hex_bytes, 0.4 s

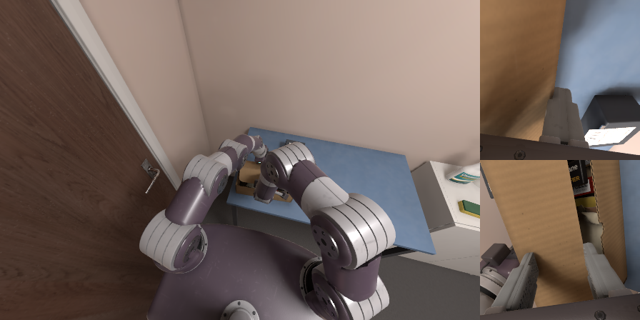R 122 779 416, 16 76 63, -19 65 -73, 56. L 148 864 581, 35 93 14, 23 -23 95, 0. Base. Camera 1764, 0 82 57, 100 0 0

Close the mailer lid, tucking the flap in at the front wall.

8027ED6A77F17FC7F853E802805805800800800F6C800800800
